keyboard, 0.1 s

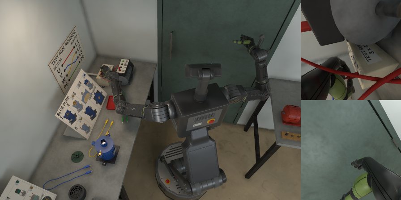R 556 957 1223, -72 17 67, 69 19 70, 96, tips 15 -12 123, 21 106 124, 4 106 125, -13 107 122, -28 104 102. L -444 1307 1271, -85 50 19, -20 3 -98, 0, tips 14 -37 105, 18 -57 108, 7 -45 63, -10 -43 56, -22 -42 51. Base. Camera 2220, -2 80 61, 100 3 0

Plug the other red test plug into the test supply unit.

L> a1 r7 w1 i1
